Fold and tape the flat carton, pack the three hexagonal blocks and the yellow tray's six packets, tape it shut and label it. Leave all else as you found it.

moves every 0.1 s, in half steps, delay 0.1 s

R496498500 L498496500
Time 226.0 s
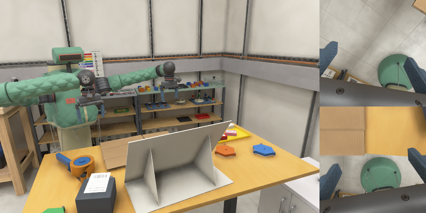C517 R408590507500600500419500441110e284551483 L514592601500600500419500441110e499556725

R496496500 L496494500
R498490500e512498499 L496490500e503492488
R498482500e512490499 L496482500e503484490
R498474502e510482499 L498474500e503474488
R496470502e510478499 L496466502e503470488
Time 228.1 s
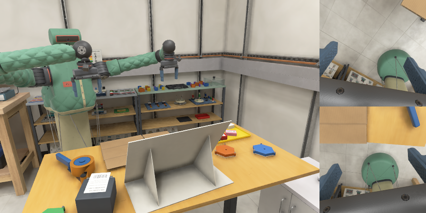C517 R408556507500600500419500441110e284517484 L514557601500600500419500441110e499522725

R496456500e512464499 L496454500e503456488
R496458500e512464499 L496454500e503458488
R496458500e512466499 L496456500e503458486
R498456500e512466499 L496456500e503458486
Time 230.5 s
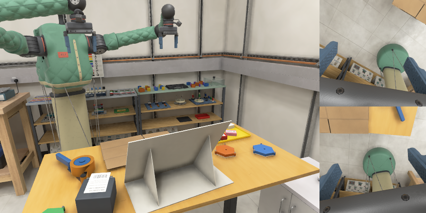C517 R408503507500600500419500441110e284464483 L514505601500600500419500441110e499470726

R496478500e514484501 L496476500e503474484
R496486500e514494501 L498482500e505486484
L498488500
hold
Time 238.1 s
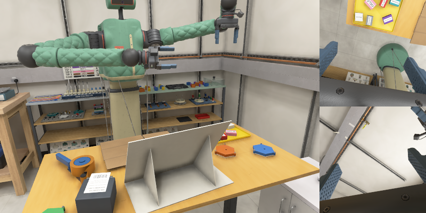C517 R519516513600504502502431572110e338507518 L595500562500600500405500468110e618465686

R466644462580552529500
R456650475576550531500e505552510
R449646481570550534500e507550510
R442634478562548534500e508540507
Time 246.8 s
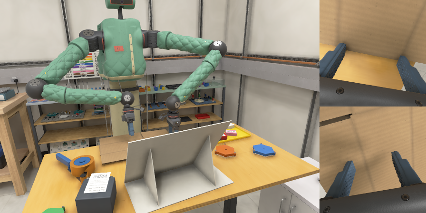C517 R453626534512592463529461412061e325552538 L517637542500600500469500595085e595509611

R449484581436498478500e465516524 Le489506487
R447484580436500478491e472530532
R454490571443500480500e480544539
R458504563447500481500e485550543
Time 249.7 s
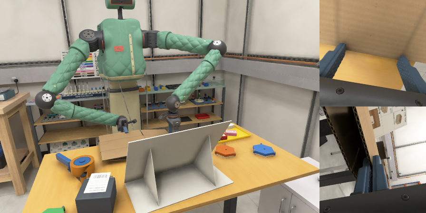C517 R444630546533500405501400500003e325573552 L517636542500600500468500595085e595509610

R508460501e505488488 L498510504
R516444505e509484483 L498510504
R522438507e513486483 L498508504
R529434508e517490485
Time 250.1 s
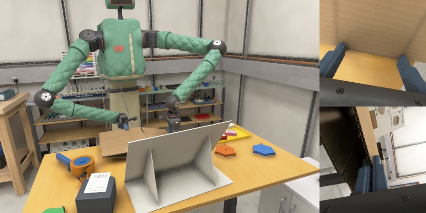C517 R446622547533501405501400500003e326570550 L517636542500600500468500595085e595508610

R533436510e523494485 L496508504
R535442510e527498486
R533454508e527500488
L494512502
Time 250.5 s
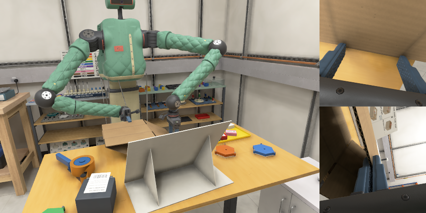C517 R451612549532500405501400500003e328569548 L518635542501600500468501595085e595508610

R502498498
R483524491
R475538490
R481530491
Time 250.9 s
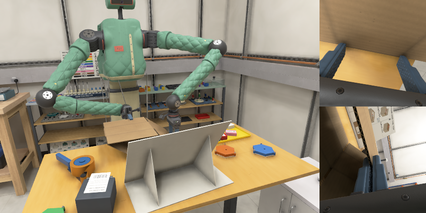C517 R451612549533500405500400500003e327569548 L518635542501600500468501595085e595508610

R494512496
hold
hold
L499476516
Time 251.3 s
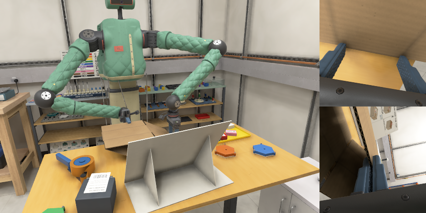C517 R449615548533500406500400500003e327570549 L517636542501600500468501595085e595508610

L500446532498502500500
L493444547480504495500
L480466561459506491500
L470482570447508487500
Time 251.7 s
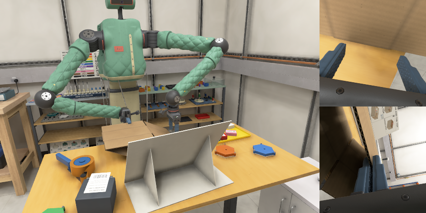C517 R450615547532501405501400500003e327570549 L517628548502600491470509595086e601505619

L467490572445506487500
L464494570447506489500e516564559
L463496573445508489500e510574559
L460494569443508488500e504582556
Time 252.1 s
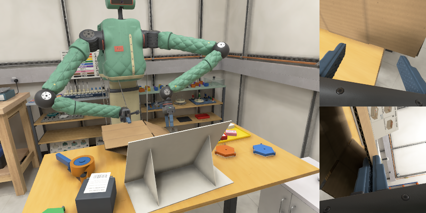C517 R450615548532500405501400500003e327570549 L510626563508588454476547585086e606517633

L458494565443506488500e493590547
L452498559441506488488e480598533
L443508542439508486500e465606510
L433520520437508486469e447614485
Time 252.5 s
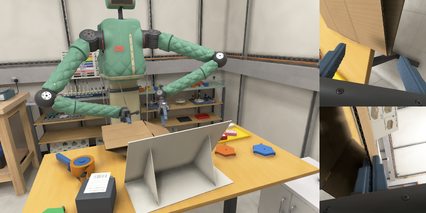C517 R450615548532501405501400500003e327570549 L503625575511566426484575564086e605531640

L426532501435508484500e428620465
L419538487433508484480e413622453
L415540481433508484500e401616448
L425534487445508487500e411592454
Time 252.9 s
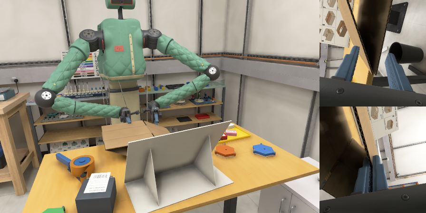C517 R450615548532501405501400500003e327570549 L487632575510520403496598520036e586561633

L456518495467504492500
hold
hold
hold
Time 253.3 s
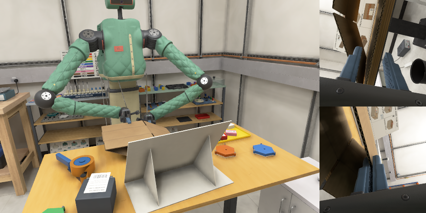C517 R450615548532501405501400500003e327570549 L479635574509499400501600500036e579568630

hold
hold
L500500500
hold
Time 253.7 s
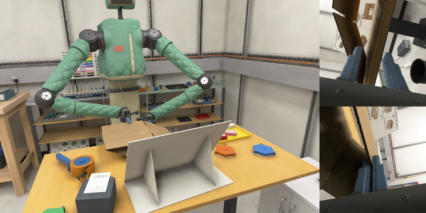C517 R450615548532501405501400500003e327570549 L479635574509500400501600500036e579567630

hold
hold
L502500474e505506518
L505502448e505506518
L506502439
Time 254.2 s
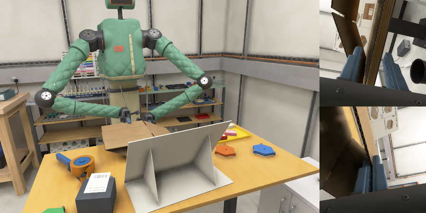C517 R450615548532501405501400500003e327570549 L479636572509500400501600500036e580568631

L504500444
L503500448e494490474
L505500454500500500464e494490474
R498496502 L502502472
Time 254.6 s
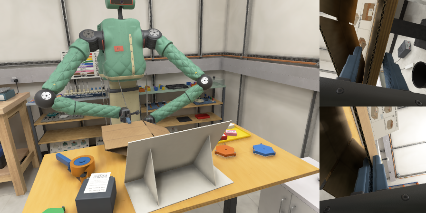C517 R450615548532501405501400500003e327570549 L480636560509500400500600500036e579568630

L499502490
hold
hold
hold
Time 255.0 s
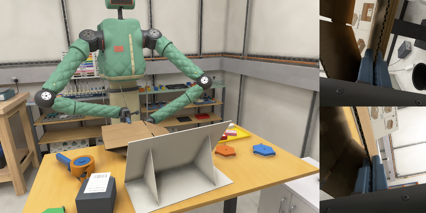C517 R450615548532501405501400500003e327570549 L481637556509500400500600500003e578567628

hold
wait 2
R512456505500500500500e511486485 L500480502502500500500
R525416508e518478475 L500460502
R537396512502500500500e515490487 L500448502504500502500
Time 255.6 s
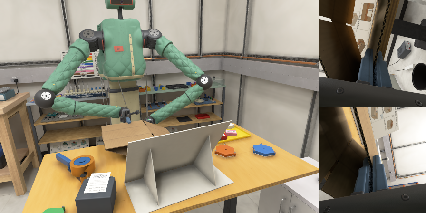C517 R451610548532501405501400499003e328568547 L481635556509501400500600501003e580565628

R539400514502500500500e510510503 L500450502
R543402515e524508498 L498450502502500500500
R545406511502500500500e548486471 L498450500504500502500
R548414493512502503500e560470460 L504448496514504505500
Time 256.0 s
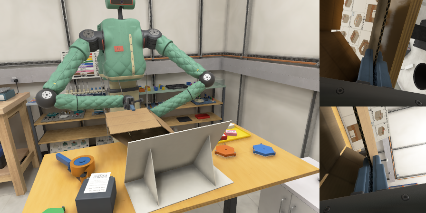C517 R459592550532504405502400497003e331569547 L481626556509503400499600502003e583562628

R550424473525506508500e556470462 L508446494525506508500
R550430465529506508500e550476471 L510444493531508510500
R548432463531506508500e548478473 L508442495533508510500
R546436461531508508500e553482477 L508442495533508510500
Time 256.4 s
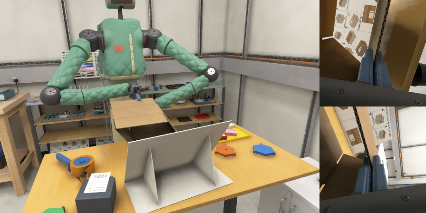C517 R469577545528519406507402482003e343564539 L482616555505518402494598518003e590551629

R545438457531508508500e555482478 L506442494533510510500
R547444457530508506500e557484482 L508444495533510508500
R545450457530508506500e555486484 L506444496533508508500
R543452455532508506500e555486486 L506442496533508508500
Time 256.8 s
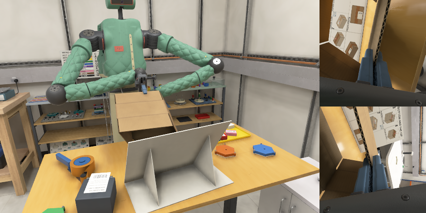C517 R480564535520545413511411456003e358559534 L485603554496544410489589544003e601531630

R541458457532508506500 L506444498533508508500
R541460457532508506500 L506440498532508506500
R541466459532508506500 L506440498532508506500e519398491
R538470462532508504500 L506442498532508506500
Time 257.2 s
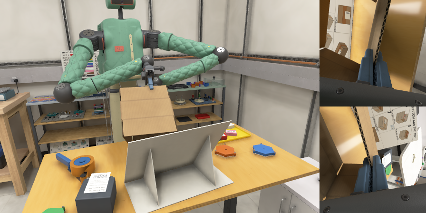C517 R489556526512565425513424436003e369558532 L487592553489563423488576564003e606513630

R538472462532508504500e560488496 L506440498532508506500
R536476466532508504500e549464483 L506442500532508504500
R534478464532510504500e542438469 L508440497532510504500
R517490459530518502500e524430466 L505452490530518502500
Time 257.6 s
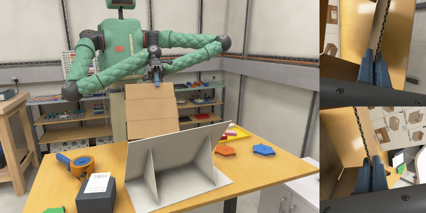C517 R497552518506582442511442419003e380550528 L488580553482579441489558581003e607491629

R501500454526526500500e510436471 L503466482528526500500
R491506448526532500500e500438474 L500472476526530500500
R487508451526532498500e498440476 L500474476526530498500
R485510451526532498500e496440476 L503472478526532496500
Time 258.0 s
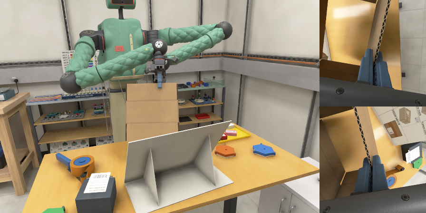C517 R499552509498590457499457410003e380541524 L490574550473587459501543590003e606477627

R485510455526532496500e495446480 L505472478524530492500
R483510459526532496500e493448482 L507472478524530492500
R484508463524532496500e495450484 L507472480523530490500
R484510463526534494500e491450485 L507470478523532488500
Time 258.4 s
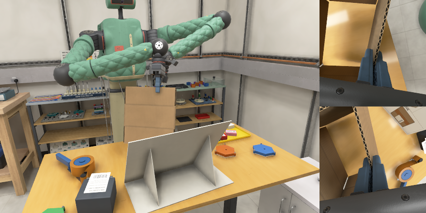C517 R496555499494597476477475406003e376529519 L491569545468593483523525594003e600462620

R484510465526534492500e489452487 L507472478523532486500
R482510469526532492500e489464491 L507472478523532486500
R482508471523534490500e492494499 L507472478519532487500
R479506481516536493500e494514502 L507486484511534489500
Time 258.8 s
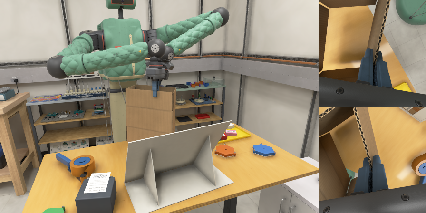C517 R493558491496600494455492411003e371519517 L493563540473596507545506589003e594458612

R473504490506538498500 L505498490504538494500
R470502496502540500500 L504506496498540496500
R470502498502540500500 L504506496496540498500
R470504500502540502500 L504506494498540498500
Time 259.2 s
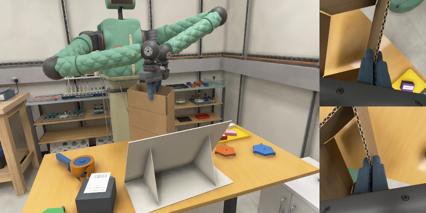C517 R487560488500600500431500428003e365522517 L494562537481596519569500573003e590460606

R470506500502540502500 L503506492498540498500
R470504500502538500500 L503508492498538498500e482518471
R468504500504540500500 L501508492498538500500e482512473
R470504504502540500500 L501506492498540500500
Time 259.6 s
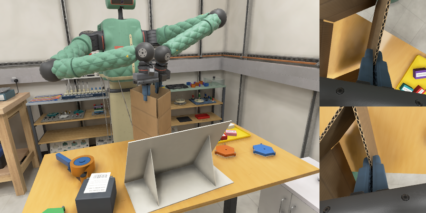C517 R482561487499600500416499446003e361524518 L495564536486596523584499554003e588462603

R472504506502538498500 L504506494498538500500
R486502505502524498500 L502504496496524500500
R494502502 L500504494
R484506501 L507506480
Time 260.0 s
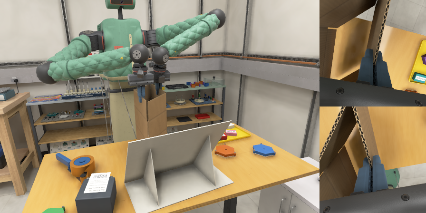C517 R477563487499600500405499468003e357527519 L496565534492596526595500532003e586463601

R464510498 L514510461e482522473
R452510501 L515512449498500500500
R452510505 L513512445
R459512513 L515514447
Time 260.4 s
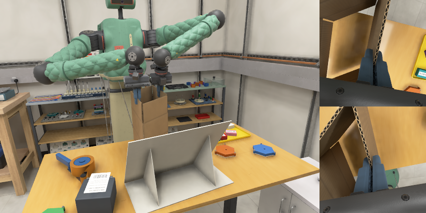C517 R471565486499600500405499468003e351528520 L498567528492596526595500532003e584464598

R465510518e476508506 L517514447e476526469
R475510524 L517512451
R482510525 L515510453
R491512519 L510514471
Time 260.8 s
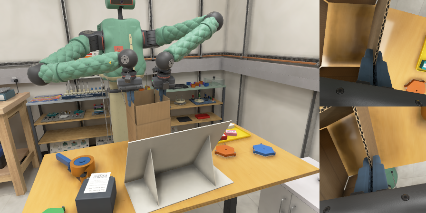C517 R463568489499600500405499468003e342529522 L502571516492596526595499532003e580468593

R497514510 L503516490
R500516506 L500518500
R500514504 L500516502
R500506502 L502508504
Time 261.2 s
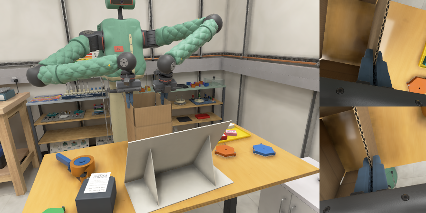C517 R462571491499600500405499468003e341531523 L503574513492596526595500532003e580471592

R498504502502500500527 L504502504498500500527
hold
R498502500
hold
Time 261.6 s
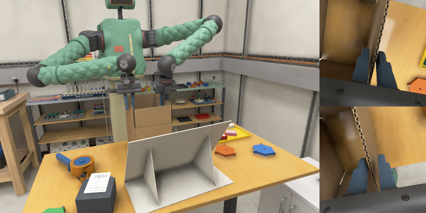C517 R462573491499600500405499468028e341532523 L503575513492596525595500532024e580472592

hold
hold
hold
hold
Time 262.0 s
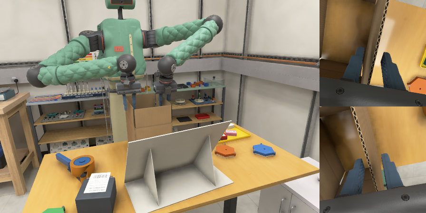C517 R462573490499600501405500468030e341532523 L504575513492596525595500532030e580472592

R500496504 Le487508485
R502496504 L498496504
L498496504
hold
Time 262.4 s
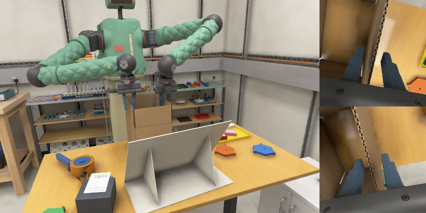C517 R462572491499600501405500468030e341531523 L503575513492596525595500532030e580471592

hold
hold
R499454508 L500452502
R499416516496500498504 L498412500500498498506e496464504
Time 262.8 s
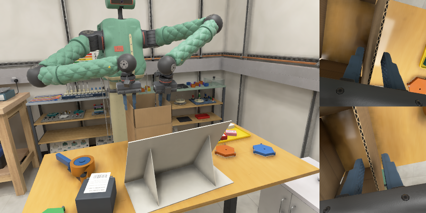C517 R462572491499600501405499468030e341531523 L503575513492596525595500532030e580471592

R496418538477500491500 L494404492498488498500e490460499
R494458563459500487509 L489436485498474496519e481476487
R491484583445500481500 L486462475495454492500e479484483
R492492589441500480505 L484480469495438488514e475488478
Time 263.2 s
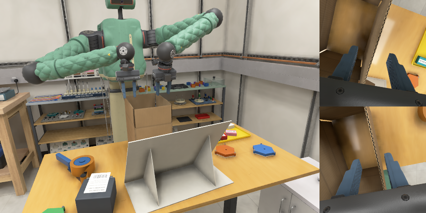C517 R461559500505598481405499469039e336527523 L502559511491597522590499543049e580462594

R492498597440500478500 L484494465495428488500e470492472
R494496597440498478505 L483500461493426488513e466490470
R494494599439498480500 L483500461493428488500e462486468
R492492599439500480504 L484502463493428488514e460488466
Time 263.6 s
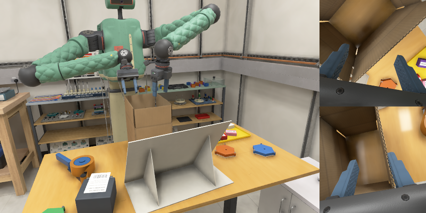C517 R460559519519579442405500468049e328531527 L499558503490599513557495582076e576457591

R492488601441500480500 L483498461493428488500e456486465
R492492599441500480503 L486502463493426486513e452486463
R505502584449500481500 L486502465493428486500e450488463
R520520567459500485500 L486504465493430488507e447490461
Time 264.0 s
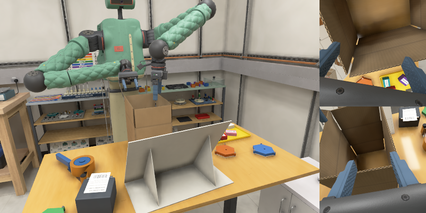C517 R459557539528545415405500468056e331539529 L495559495495600505508496600103e568451586

R541544539475500492500 L490518471495440490500e458512463
R555564517 L490534477495456492500e476546465
R564576504 L497560488498476496500
R566572500e551538511 L498572500
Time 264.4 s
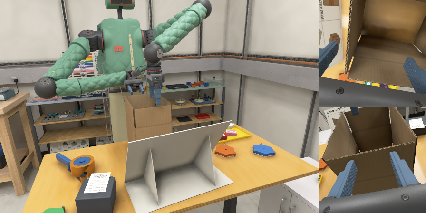C517 R467568546530531410405500468056e343549531 L493564488500600500470500595110e561451581

R544540493 L497548516
R521506485 L492512527
R507490480 L490492531
R505490480 L488492531
